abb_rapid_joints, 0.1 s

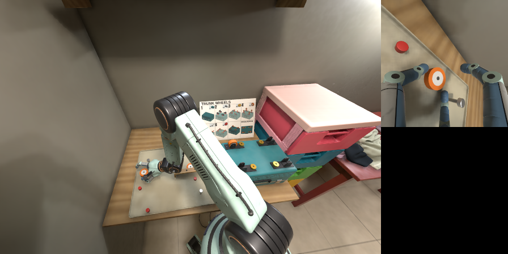R joints -3 48 123 139 56 -119, 502 162 44, 60 57 -55, 80 -44 41, 72, tips 0 -44 147, 38 22 147, -38 22 147. Torso joints 282. Base. Camera 38 160 757, 58 -44 -69, -60 -80 0
MoveAbsJ [-2.6,48.1,123.5,138.8,55.6,-119.4], vmax, fine, tool0;
g_MoveTo 72.1;
Set_thumb [0.0,-43.9,146.6];
Set_index [37.9,22.0,146.8];
Set_middle [-38.4,22.2,146.8];
Set_torso [281.5];
Set_base [0.0,0.0,0.0];

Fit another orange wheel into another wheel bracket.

MoveAbsJ [-3.0,49.6,122.2,139.4,55.8,-119.6], vmax, fine, tool0;
g_MoveTo 71.5;
Set_thumb [0.0,-44.7,146.8];
Set_index [37.9,21.9,146.9];
Set_middle [-38.3,22.2,146.9];
Set_base [-0.1,0.0,0.0];
